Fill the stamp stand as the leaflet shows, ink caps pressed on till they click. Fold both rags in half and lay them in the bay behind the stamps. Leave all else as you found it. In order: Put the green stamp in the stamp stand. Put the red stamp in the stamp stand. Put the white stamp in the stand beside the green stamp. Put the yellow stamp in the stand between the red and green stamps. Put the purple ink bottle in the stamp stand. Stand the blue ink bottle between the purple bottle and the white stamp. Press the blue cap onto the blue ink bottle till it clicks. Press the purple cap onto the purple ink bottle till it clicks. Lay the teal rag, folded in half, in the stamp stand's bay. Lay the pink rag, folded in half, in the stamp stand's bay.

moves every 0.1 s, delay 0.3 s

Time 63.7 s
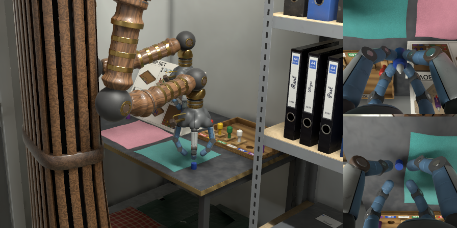C520 R526694690500600500506500600045t500468679i532500679m500533679r467500678e459620609 L523674765500600500400500506024t500521679i521500678m500478679r477500679e427624731

L554496470
L555499470
L555502471
L553509472
L550517474
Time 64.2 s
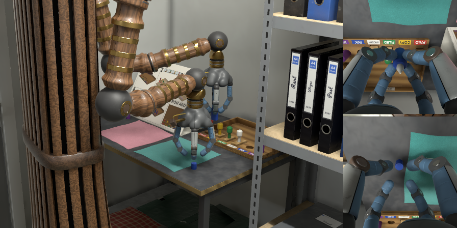C520 R526694690500600500506500600045t500468679i532500679m500533679r467500678e459620609 L557672746500600499400500506024t500521679i521500678m500478679r477500679e458619737

L540530480
L527539487
L514537493499500498500
L504529497
L499516500
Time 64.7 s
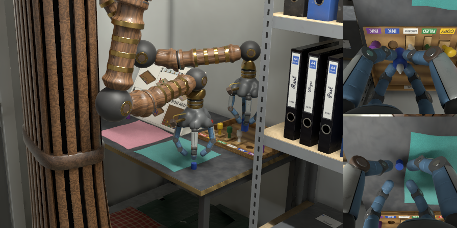C520 R526694690500600500506500600045t500468679i532500679m500533679r467500678e459620609 L583683732499600500400499506024t500521679i521500678m500478679r477500679e481609737

L498505501
Lt500491496i489499495m499514493r514501493
L498500501t500493496i491499496m499512494r511501494
hold
hold
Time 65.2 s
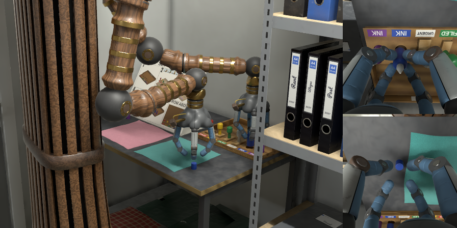C520 R526694690500600500506500600045t500468679i532500679m500533679r467500678e459620609 L586693730501600499400501506024t500521679i521500678m500478679r477500679e482608736

L498499501
hold
L498499501
hold
hold
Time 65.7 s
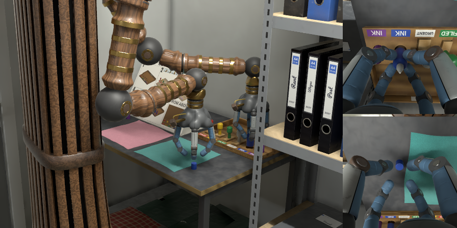C520 R526694690500600500506500600045t500468679i532500679m500533679r467500678e459620609 L586693730501600499400501506025t500522679i522500679m500478679r477500679e482609736

hold
L499500499
L499501498501500499500
L499502498502500499500
L498504499
L499504500
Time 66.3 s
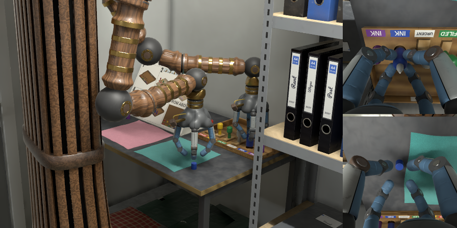C520 R526694690500600500506500600045t500468679i532500679m500533679r467500678e459620609 L586694730501600499400501506025t500522679i522500679m500478679r477500679e482609736

L499504500
L499504500
L499505500
L499504500i490500495
hold
